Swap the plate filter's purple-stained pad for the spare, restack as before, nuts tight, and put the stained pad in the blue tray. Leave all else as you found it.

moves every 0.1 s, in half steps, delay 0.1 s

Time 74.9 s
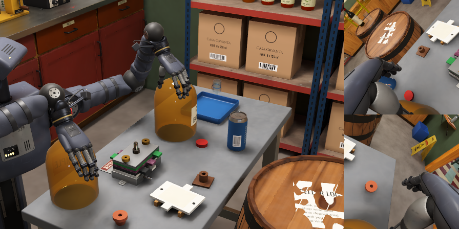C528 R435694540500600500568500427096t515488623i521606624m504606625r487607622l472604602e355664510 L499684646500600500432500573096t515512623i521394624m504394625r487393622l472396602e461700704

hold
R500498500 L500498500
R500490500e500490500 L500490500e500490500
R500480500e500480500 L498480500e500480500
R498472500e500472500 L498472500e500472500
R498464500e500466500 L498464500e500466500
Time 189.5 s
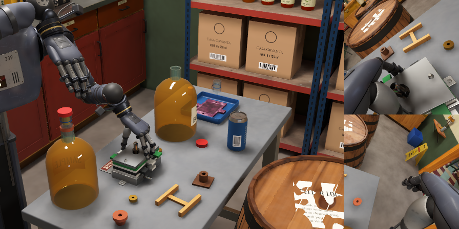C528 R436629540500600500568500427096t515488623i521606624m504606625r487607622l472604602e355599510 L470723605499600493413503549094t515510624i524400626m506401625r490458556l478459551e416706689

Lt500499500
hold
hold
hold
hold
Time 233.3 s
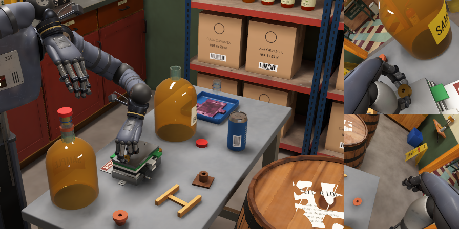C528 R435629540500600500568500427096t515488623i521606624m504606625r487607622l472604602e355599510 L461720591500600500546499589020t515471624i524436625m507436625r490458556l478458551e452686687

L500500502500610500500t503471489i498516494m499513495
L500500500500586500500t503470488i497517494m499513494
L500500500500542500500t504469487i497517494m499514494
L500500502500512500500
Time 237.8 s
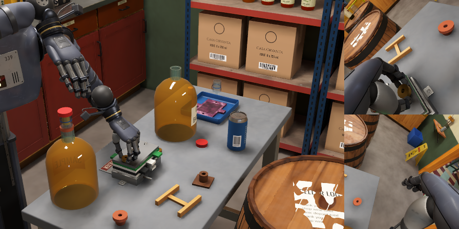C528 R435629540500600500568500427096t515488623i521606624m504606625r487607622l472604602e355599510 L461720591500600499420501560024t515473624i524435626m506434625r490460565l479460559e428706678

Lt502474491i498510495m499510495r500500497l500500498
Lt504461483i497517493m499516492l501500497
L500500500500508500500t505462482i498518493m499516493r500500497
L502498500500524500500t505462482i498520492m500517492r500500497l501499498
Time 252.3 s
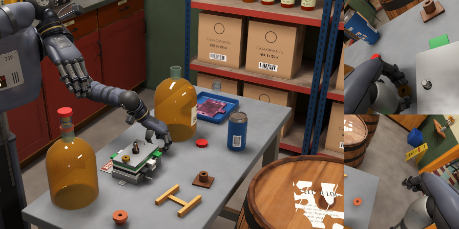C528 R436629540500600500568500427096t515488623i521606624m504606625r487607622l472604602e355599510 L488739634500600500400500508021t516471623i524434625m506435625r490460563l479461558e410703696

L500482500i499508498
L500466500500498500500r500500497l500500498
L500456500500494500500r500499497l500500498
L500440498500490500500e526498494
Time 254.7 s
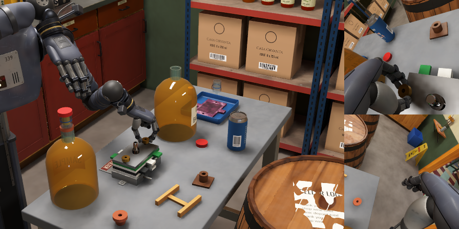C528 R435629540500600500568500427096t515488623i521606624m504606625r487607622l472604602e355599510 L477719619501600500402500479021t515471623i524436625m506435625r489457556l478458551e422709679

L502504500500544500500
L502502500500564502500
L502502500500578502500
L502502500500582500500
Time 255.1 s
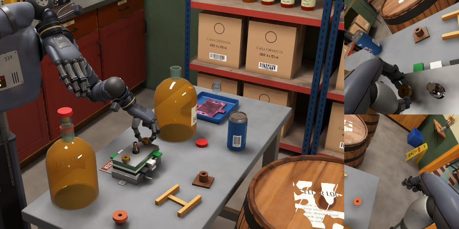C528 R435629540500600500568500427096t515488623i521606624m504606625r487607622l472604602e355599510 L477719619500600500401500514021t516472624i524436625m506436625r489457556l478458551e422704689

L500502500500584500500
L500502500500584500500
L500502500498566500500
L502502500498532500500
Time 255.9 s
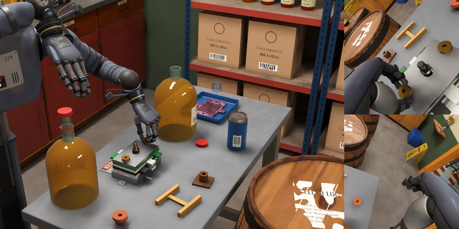C528 R435629540500600500568500427096t515488623i521606624m504606625r487607622l472604602e355599510 L477719619500600500432500573021t516472624i523436625m506436625r489457556l478458551e427686708

L500496500
hold
L502496500
hold
hold
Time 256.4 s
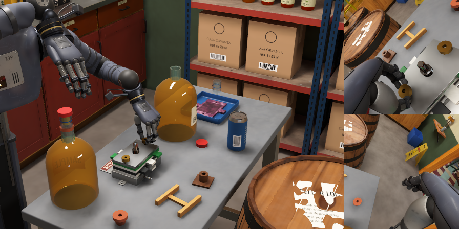C528 R435629540500600500568500427096t515488623i521606624m504606625r487607622l472604602e355599510 L477719619500600500432500573021t516472624i523435624m506436625r489457556l478458551e427686708

L500486500
L500476498
L502476498
Lt499487497i499507499m500507497
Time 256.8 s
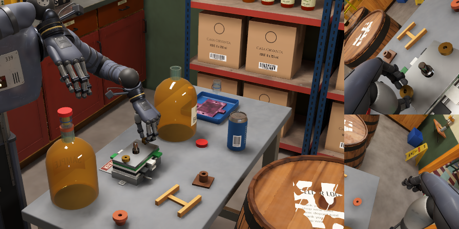C528 R436629540500600500568500427096t515488623i521606624m504606625r487607622l472604602e355599510 L477716619500600500432500573013t515466622i523438624m506439624r489457556l478458551e428686708

Lt501496499i500503500
Lt501497500i500503500m500502500
Lt500510504i501495502m500496503r501502510l501503509
Lt500504502i501497501m500499501r501502509l501503508
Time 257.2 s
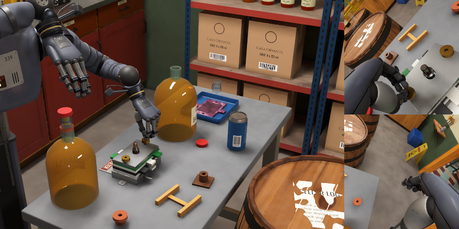C528 R435629540500600500568500427096t515488623i521606624m504606625r487607622l472604602e355599510 L477715619500600500432501573000t516458620i523443623m506443623r489458556l478458551e428685708

Lt500509503i501496502m500496502r500501508l501502507
Lr500500502l500500502
Lm500497501r500500501
Lt500511501i500491500m500490500
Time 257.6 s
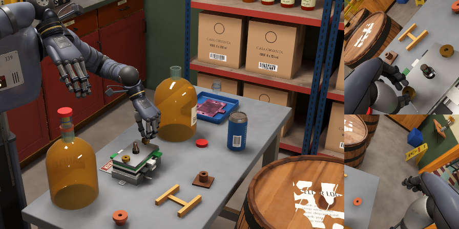C528 R435629540500600500568500427096t515488623i521606624m504606625r487607622l472604602e355599510 L477715619500600500432500573015t515468624i524438626m506438625r490460565l479461559e428685708

Lt500511500i500490500m500490500
hold
hold
hold
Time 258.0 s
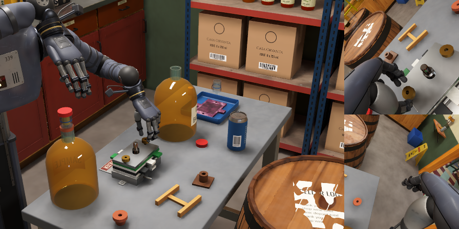C528 R436629540500600500568500427096t515488623i521606624m504606625r487607622l472604602e355599510 L477715619500600500432500573035t515478624i524428626m506428625r490460566l478461559e428685708

hold
L500504500
L500512500
L498516500
L498516500
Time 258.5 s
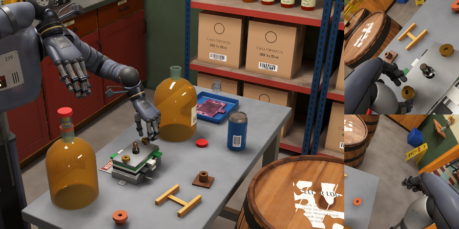C528 R435629540500600500568500427096t515488623i521606624m504606625r487607622l472604602e355599510 L477716619500600500432500573036t515479624i524428626m506428625r490460566l478461559e428685708

L498512500
hold
hold
hold
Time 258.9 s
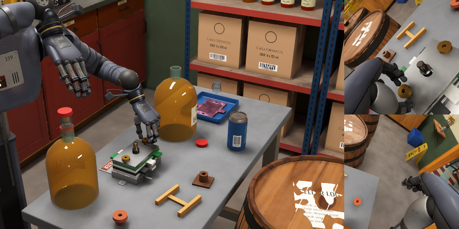C528 R435629540500600500568500427096t515488623i521606624m504606625r487607622l472604602e355599510 L477719619500600500432500573036t515479624i524428626m506428625r490460566l478461559e427686708

L504500496496500496500
L509498491492500493500
L524498499492496493500
L536500504496492496500
L540500496500490498500t498496500
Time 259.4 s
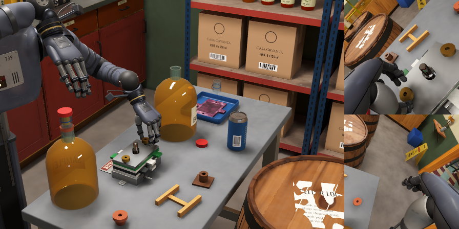C528 R435629540500600500568500427096t515488623i521606624m504606625r487607622l472604602e355599510 L479719618504600496431506572039t516482624i524428626m506428625r490460566l478461559e425687708

L535500478500490500500t498494500
L520502465500490500500t500491500
L502500460500490500500t503490500
L478500465500490500500t506492500
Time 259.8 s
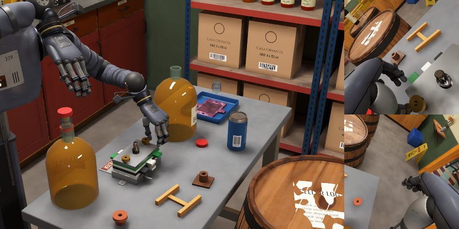C528 R435629540500600500568500427096t515488623i521606624m504606625r487607622l472604602e355599510 L486719617504600496427506568041t511484625i524428626m506428625r490460566l478461559e430690703

L461500478500490500500t508496500
L456500503500490500500t508502500
L463502522500490500500t505506500
L482502537500490500500t501507500
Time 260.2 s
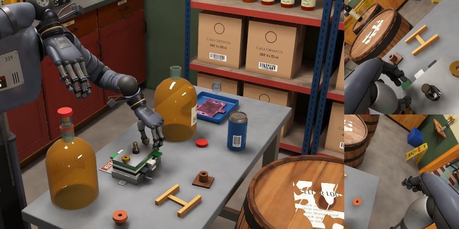C528 R435629539500600500568500427096t515488623i521606624m504606625r487607622l472604602e355599510 L481719611505600496422506562028t517471624i524428626m506428625r490460566l478461559e428694700

L500502540500490500500t499507501
L520502535500490500500t496507501
L536502526500490500500t492505501
L543502507500490500500t491500500
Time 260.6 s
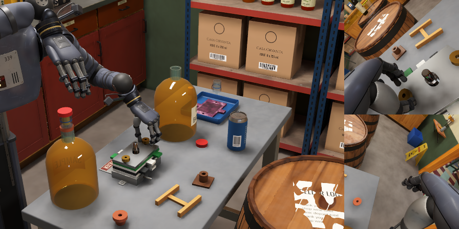C528 R435629540500600500568500427096t515488623i521606624m504606625r487607622l472604602e355599510 L478719617505600496418506557036t523478624i524428626m506428625r490460566l478461559e422693704

L543502487502492500500t492496500
L530502470502492500500t495492499
L511500459500490498500t499490499
L486500463498490498500t504490499
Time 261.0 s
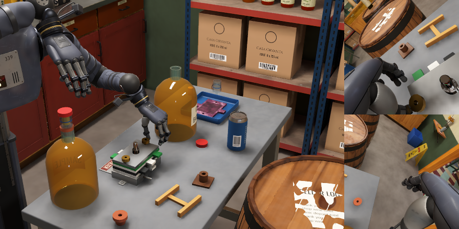C528 R436629540500600500568500427096t515488623i521606624m504606625r487607622l472604602e355599510 L487719618505600497414506550043t509486624i524428626m506428625r490460566l478461559e427694700

L468498472498490500500t507494500
L457498491500490500500t510500501
L459500511500490500500t509506502
L470502530500490500500t505511503
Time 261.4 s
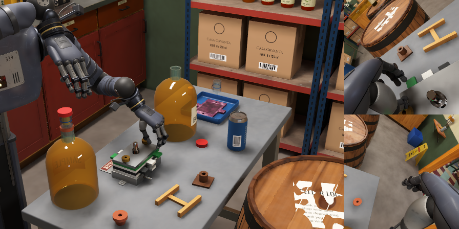C528 R436629540500600500568500427096t515488623i521606624m504606625r487607622l472604602e355599510 L483719612506600497410507544024t513467622i524428626m506428625r490460566l478461559e426698695

L489502543500490500500t500514503
L511502541500490502500t496513502
L530504534500490502500t492509501
L541504515502490500500t491504500
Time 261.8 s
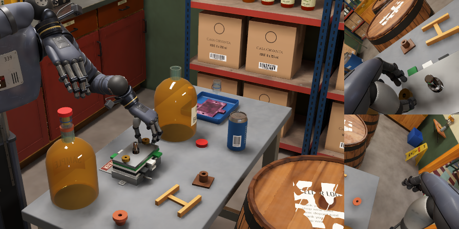C528 R435629540500600500568500427096t515488623i521606624m504606625r487607622l472604602e355599510 L479719619506600497407507537038t523480625i524428626m506428625r490460566l478461559e420698699

L542502495502490498500t493499499e529502484
L532500474500492498500t495495499
L516500463500492500500t499491499
L496498460500490500500t504489500
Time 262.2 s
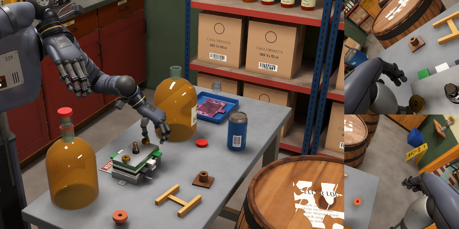C528 R436629540500600500568500427096t515488623i521606624m504606625r487607622l472604602e355599510 L487720620506600498405506530046t509489624i524428626m506428625r490460566l478461559e425698696

L476498465498490500500t511490501
L460500476498490500500t514496501
L454502497500490500500t514505502
L461502520500490500500t509511502
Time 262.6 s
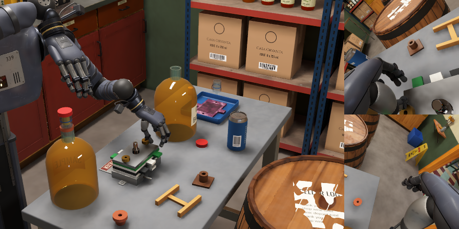C528 R436629540500600500568500427096t515488623i521606624m504606625r487607622l472604602e355599510 L484719614506600498403507524024t512467622i524428626m506428625r490460566l478461559e426702690

L476502540500490500500t503513502
L501502544500490500500t498511502
L522502539500490500500t495509501
L537502522500490500500t494504501
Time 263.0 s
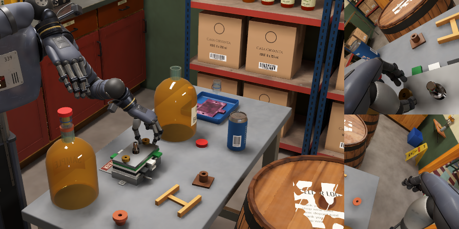C528 R435629539500600500568500427096t515488623i521606624m504606625r487607622l472604602e355599510 L479719618507600498402507518034t525477624i524428626m506428625r490460566l478461559e420702693

L542502503502490500500t493497500
L537502484502490500500t493491500
L526502466500490500500t497487499
L506502460498490500500t503486499e523514458
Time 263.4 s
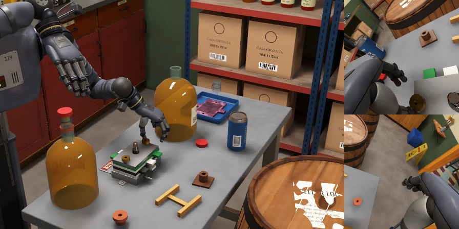C528 R435629540500600500568500427096t515488623i521606624m504606625r487607622l472604602e355599510 L485720623506600500401506511048t514491625i524428626m506428625r490460566l478461559e423703691

L485500459500490498500t508489499e512514463
L462498464t515492500
L446498475498498502500t515502502
R494500496 L450502507498500508500t510510503
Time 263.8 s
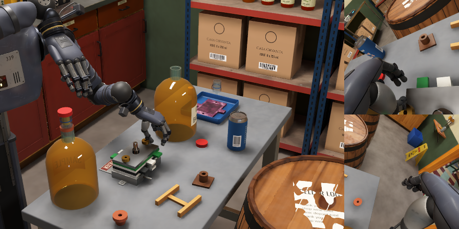C528 R436629540500600500568500427096t515488623i521606624m504606625r487607622l472604602e355599510 L485720616507600500400507504023t511466621i524428626m506428625r490460566l478461559e425705684

L464502536501498512500t504511503
L482500533t498506501
L497500514500500504500t495504500
hold
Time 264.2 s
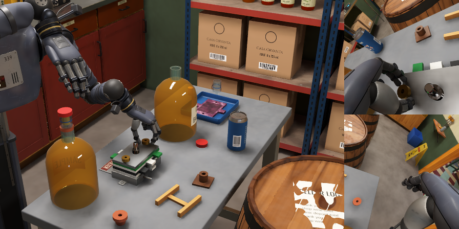C528 R435629539500600500568500427096t515488623i521606624m504606625r487607622l472604602e355599510 L477720619501600500400501503033t520476624i524428626m506428625r490460566l478461559e421705687

hold
Lt499500500
hold
L502500502500500496500
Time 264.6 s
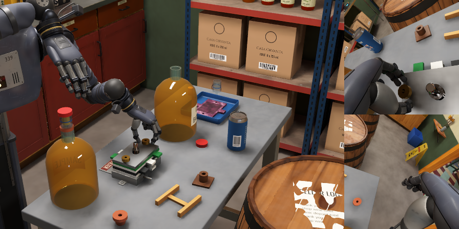C528 R436629539500600500568500427096t515488623i521606624m504606625r487607622l472604602e355599510 L477720619500600500400500504036t516479624i524428626m506428625r490460566l478461559e421705687

L510498499499500490500
L516498507499500490500
L519500521500500494500
L528500524
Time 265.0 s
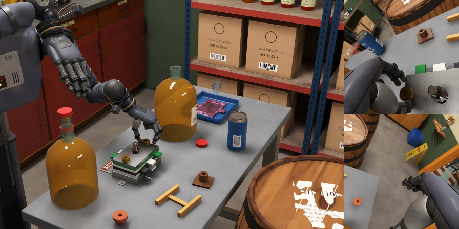C528 R436629540500600500568500427096t515488623i521606624m504606625r487607622l472604602e355599510 L479720620505600500400505504038t516481625i524428626m506428625r490460566l478461559e420705689

L537500516t499495500
L542500497t499493500e528494492
L536502474t501491500
L518502461t504490499
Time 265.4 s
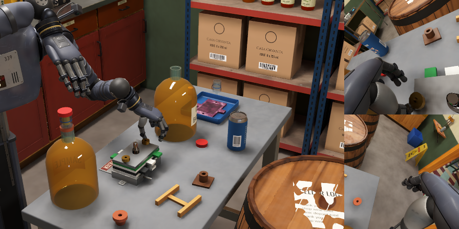C528 R435629540500600500568500427096t515488623i521606624m504606625r487607622l472604602e355599510 L485720623506600500400506504041t511484625i524428626m506428625r490460566l478461559e422703690

L493500456t507493499
L470500462t507499500
L452500473t507504501
L450502499500500504500t503508502
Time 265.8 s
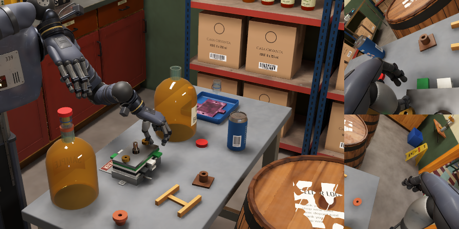C528 R436629540500600500568500427096t515488623i521606624m504606625r487607622l472604602e355599510 L486720615506600500400506504026t515469623i524428626m506428625r490460566l478461559e426705684

L462502530501500510500t500507501
L478502537501500512500t498504501
L491500521t497502500
hold
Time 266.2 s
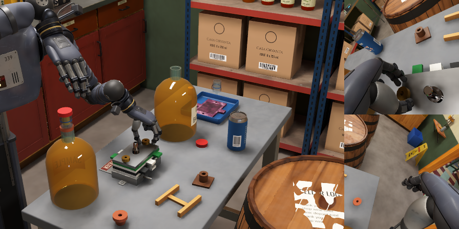C528 R435629540500600500568500427096t515488623i521606624m504606625r487607622l472604602e355599510 L477720619501600500400501504035t517478625i524428626m506428625r490460566l478461559e421705687

L500500498500500500500
hold
hold
Lt500494500i500506500m500505500
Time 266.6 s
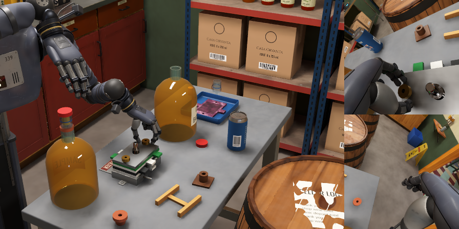C528 R435629539500600500568500427096t515488623i521606624m504606625r487607622l472604602e355599510 L477720619500600500400500504036t515478624i524428626m506428625r490460566l478461559e421705687

hold
R500500500 Lt500495500i500507500m500505500
Lt500495500i500506500m500505500
Lt500501500m500505500
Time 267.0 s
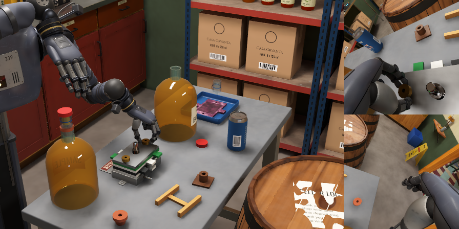C528 R435629540500600500568500427096t515488623i521606624m504606625r487607622l472604602e355599510 L477720619500600500400500504025t515474625i524434626m506433625r490460566l478461559e421705687

Lt501486496i499508497m500506497r500500499l501500499
Lt503472490i498514495m500511495r500500497l501500497
Lt504465485i497517493m500514493
L498498500500508500500t504464484i497518493m499515493r500500497l501500497
L500498498500524500500t504464484r500500497l501500498e508482530
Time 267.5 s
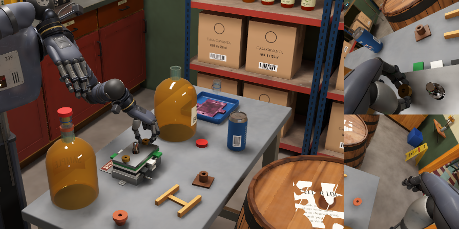C528 R435629540500600500568500427096t515488623i521606624m504606625r487607622l472604602e355599510 L477720619500600500400500504020t515471624i524437625m506436625r490460563l479461557e421705687

L500498498500548500500t504465484l500500498
L500500500500576500500t504467485m500514493r500500497l500500498
L500500500500594500500t504469487i497516494m501513494l500500498
L500500500498600500500t503472489i497515495m501512495r500499497l500499498
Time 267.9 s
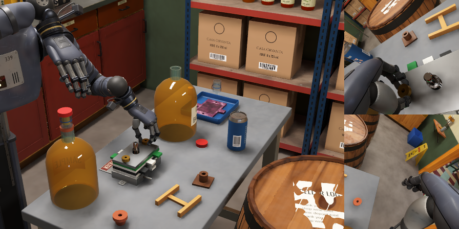C528 R435629540500600500568500427096t515488623i521606624m504606625r487607622l472604602e355599510 L477720619500600500407500537019t515470624i525437625m505436624r490460560l479461554e422698698

L500500500498600502500t503474490i497515495m500511496
L498500498500600502500t502475491i497514495m500510496l500499499
L498500498500600500500t501476491i497514495r499499499l500499499e565414520
L498500500498600500500t500477491m500509496
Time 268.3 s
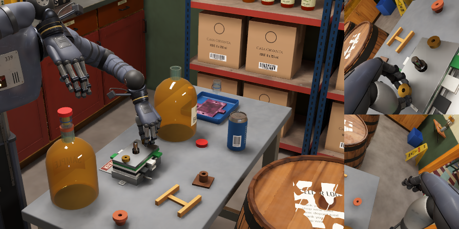C528 R436629540500600500568500427096t515488623i521606624m504606625r487607622l472604602e355599510 L477720619500600501456499590020t517471624i524436626m505437625r491459557l479460552e433676713

L496500500498600502500t498477491r499499499l500499499e569450480
L496500498500602502500t498473489i498517494m500510495r500499499
L496498500500600500500t497468487i498520493m500512495
L496498502498594500500t497466485i498520492m501512494e555500447
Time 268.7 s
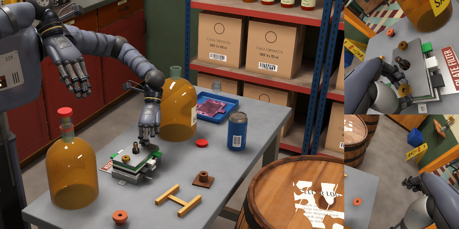C528 R436629540500600500568500427096t515488623i521606624m504606625r487607622l472604602e355599510 L477720619501600500527499596020t520471624i523435625m505437624r490458556l478459551e448664709

L496498502500580502500t496466484i497521492m501512494e531540444
L494498500500548502500t494467485
L496498502500518500500t491468485
hold
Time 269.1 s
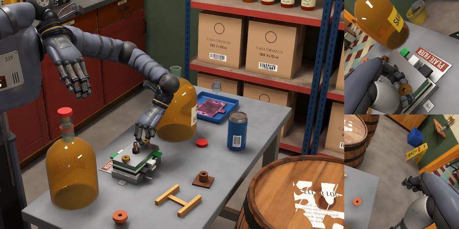C528 R436629539500600500568500427096t515488623i521606624m504606625r487607622l472604602e355599510 L478720619500600500572500569018t525469623i523435625m505438624r490458556l478459551e456668699

Lt488468485m500512495
L494498502t495479493i499515496m500508497
Lt498495498i500503499m500502499
Lt501501500i500499500m501499500
Lt500502500i500498500m501497500
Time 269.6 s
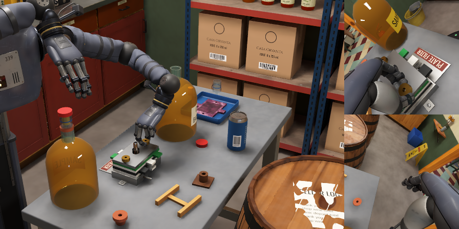C528 R436629540500600500568500427096t515488623i521606624m504606625r487607622l472604602e355599510 L478720619500600500573500569019t524470624i523433626m505438624r490458556l478459551e456668699

Lt499503500i500497500m501496500
Lt498506500i500495500m500495500r500500501l500500501
Lt495507500m500492500r500500503l500500503
L500500500t493505501i501498500m501493501r500501503l500501503
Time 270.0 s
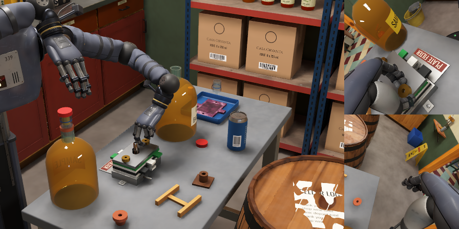C528 R435629540500600500568500427096t515488623i521606624m504606625r487607622l472604602e355599510 L477720619500600500573500568028t524474624i523429626m506433624r490458556l478458551e456668699

Lt494502501m501497501r500502507l501502505
Lt496501501l500501503
L500496500t497500500r500500504l500500503
L498486500r500500502l500500502
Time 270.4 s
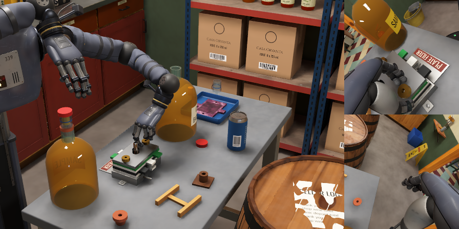C528 R436629540500600500568500427096t515488623i521606624m504606625r487607622l472604602e355599510 L477720619500600500573500568037t517479625i524427626m506427625r490460563l478460556e456668699

L498474500r500500502
L498464500500496500500
L494456500500490500500l501500501
L476444501500482500500
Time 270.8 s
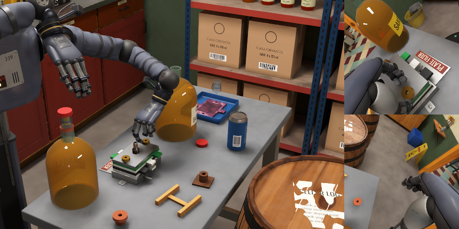C528 R435629540500600500568500427096t515488623i521606624m504606625r487607622l472604602e355599510 L477716619500600500573500568036t515479624i524427626m506428625r490460565l478460558e456665700

L458432501500472500500e476480538
L440430502500468500500l500501501
L432436504500466500500
L432444504500466500500
